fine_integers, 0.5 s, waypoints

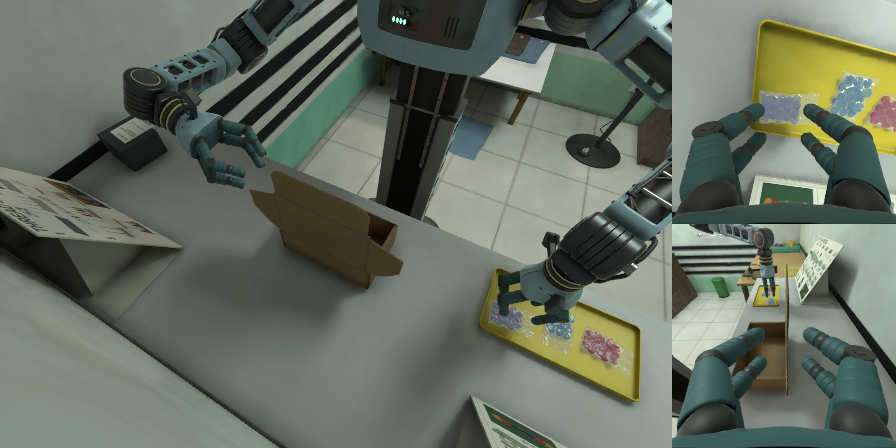R 509 -160 241, 1 94 -34, 100 -1 -1, 39, tips 18 -28 131, 19 28 131, -19 28 131, -19 -28 132. L 436 373 66, 0 0 -100, -20 98 0, 40, tips 19 28 131, 19 -28 131, -19 -28 131, -19 28 131. Base. Camera 793 179 653, -50 -28 -82, -48 88 -1
50905,-15980,24084,-14744,-14481,-10274,3944,1847,-2777,13127,1857,2786,13099,-1857,2789,13090,-1857,-2795,13152,43633,37298,6617,3191,-31241,22,3963,1854,2779,13130,1857,-2805,13110,-1857,-2849,13137,-1857,2780,13102,0,0,0

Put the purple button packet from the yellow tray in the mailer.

50911,-15986,24088,-14745,-14484,-10276,3969,1847,-2816,13175,1857,2852,13054,-1857,2825,13096,-1857,-2785,13158,43819,37321,2351,3199,-31262,35,4006,1854,2802,13134,1857,-2853,13147,-1857,-2838,13144,-1857,2856,13137,-6,2,0
